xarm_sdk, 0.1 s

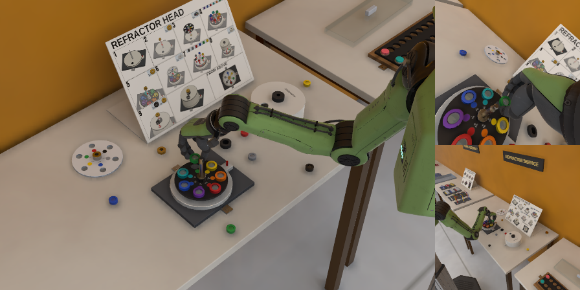R 560 -314 73, 0 0 -100, 88 -48 0, 21, tips 15 28 124, 24 64 125, 6 64 125, -10 42 56. Base. Camera 379 867 1286, 7 -71 -70, -99 -11 1
arm.set_servo_cartesian([560.4, -313.9, 72.8, 179.8, -0.1, 61.3])
arm.set_gripper_position(189)
arm.move_thumb(15.1, 28.0, 124.0)
arm.move_index(23.8, 64.2, 125.1)
arm.move_middle(6.4, 64.3, 125.3)
arm.move_ring(-10.3, 42.2, 56.1)
base.move(0.0, 0.0, 0.0)

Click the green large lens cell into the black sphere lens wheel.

arm.set_servo_cartesian([560.9, -313.5, 70.3, 179.8, -0.1, 61.5])
arm.set_gripper_position(57)
arm.move_thumb(16.2, 44.4, 119.1)
arm.move_index(22.5, 55.8, 122.4)
arm.move_middle(6.1, 55.7, 122.2)
arm.move_ring(-10.3, 42.3, 56.0)
base.move(-0.2, 0.0, 0.0)
